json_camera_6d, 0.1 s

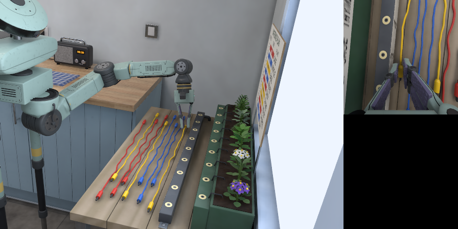R 59 40 1400, 4 99 10, -99 2 14, 12. Base. Camera 628, 10 -91 -40
{"arm": {"position": [0.059, 0.040, 1.400], "rotation": [-0.135, 0.108, -0.985, -0.990, 0.022, 0.138], "gripper": 0.012}, "base": [0.000, 0.000, 0.000]}

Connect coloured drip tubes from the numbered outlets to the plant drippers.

{"arm": {"position": [0.065, 0.026, 1.379], "rotation": [-0.078, -0.234, -0.969, -0.963, 0.269, 0.013], "gripper": 0.000}, "base": [0.000, 0.000, 0.000]}
